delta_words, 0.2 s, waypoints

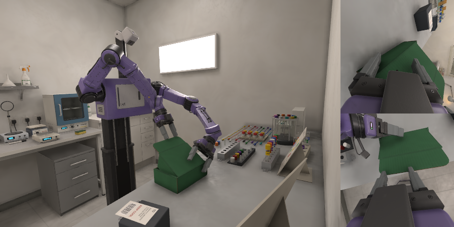R -8 266 987, 36 87 -35, -70 0 -72, 60. L 118 378 859, -52 61 -60, -71 -70 -10, 87. Base. Camera 1262, -1 14 99, 100 4 0

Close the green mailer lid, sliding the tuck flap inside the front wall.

R left 2 down 29 tipnear 8 tipright 8 open 1 L left 1 down 3 tipaway 0 close 1 B500500500
